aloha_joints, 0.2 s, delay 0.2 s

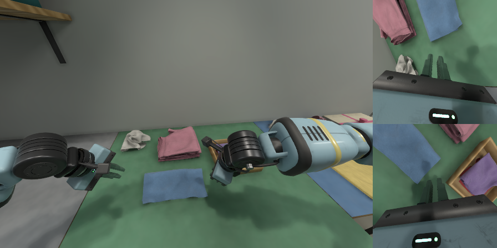R joints 129 43 -104 124 -111 70 27, 492 -139 93, 36 13 -93, 81 -53 24, 13. L joints 113 61 -82 125 75 -66 122, 503 198 124, 38 -32 -87, -73 48 -49, 13. Torso joints 343. Base. Head -6 34. Camera 223 -9 502, 82 -8 -56, -10 -100 0
[1.978, 1.057, -1.436, 2.177, 1.304, -1.146, 2.125, 0.12, 2.245, 0.755, -1.808, 2.162, -1.937, 1.217, 0.463, 0.12, 0.343, 0.000, 0.000, 0.000, -0.098, 0.599]

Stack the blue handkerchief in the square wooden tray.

[2.075, 0.977, -1.463, 2.066, 1.369, -1.271, 1.869, 0.12, 2.231, 0.685, -1.761, 2.037, -1.785, 1.287, 0.622, 0.12, 0.345, 0.000, 0.000, 0.000, -0.098, 0.599]
